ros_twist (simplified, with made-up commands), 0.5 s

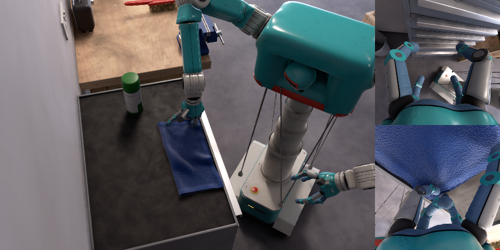R 448 -299 974, 0 -1 -100, -70 -71 1, 10, tips 0 -2 119, 97 0 107, 0 21 121, 18 0 80. L 506 162 970, 24 -70 -67, -10 -70 70, 91, tips 0 52 123, 52 0 123, 0 -52 123, -52 0 123. Camera 1237 147 2109, -53 -31 -79, -51 86 0

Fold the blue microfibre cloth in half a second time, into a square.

right_twist: {linear: {x: 0.000, y: 0.000, z: 0.000}, angular: {x: 0.00, y: 0.00, z: 0.00}}
right_gripper: {position: 0.000}
right_thumb: {thumb_x: 0.000, thumb_y: 0.000, thumb_z: 0.000}
right_index: {index_x: 0.000, index_y: 0.000, index_z: 0.000}
right_middle: {middle_x: 0.000, middle_y: -0.019, middle_z: -0.007}
right_ring: {ring_x: 0.000, ring_y: 0.000, ring_z: 0.000}
left_twist: {linear: {x: 0.000, y: 0.000, z: 0.000}, angular: {x: 0.00, y: 0.00, z: 0.00}}
left_gripper: {position: 0.091}
left_thumb: {thumb_x: 0.000, thumb_y: 0.000, thumb_z: 0.000}
left_index: {index_x: 0.000, index_y: 0.000, index_z: 0.000}
left_middle: {middle_x: 0.000, middle_y: 0.000, middle_z: 0.000}
left_ring: {ring_x: 0.000, ring_y: 0.000, ring_z: 0.000}
